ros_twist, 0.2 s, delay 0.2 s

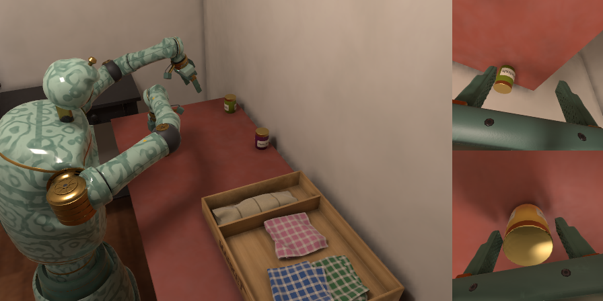R 424 186 49, 1 -1 -100, 26 -97 1, 76. L 616 397 167, 37 11 -92, -28 96 0, 84. Base. Camera 239 -1020 906, 28 75 -60, 93 -35 -1

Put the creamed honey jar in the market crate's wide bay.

right_twist: {linear: {x: 0.000, y: 0.000, z: 0.000}, angular: {x: 0.00, y: 0.00, z: 0.00}}
right_gripper: {position: 0.076}
left_twist: {linear: {x: 0.000, y: 0.000, z: 0.000}, angular: {x: 0.00, y: 0.00, z: 0.00}}
left_gripper: {position: 0.084}
cmd_vel: {linear: {x: 0.000, y: 0.000}, angular: {z: 0.00}}
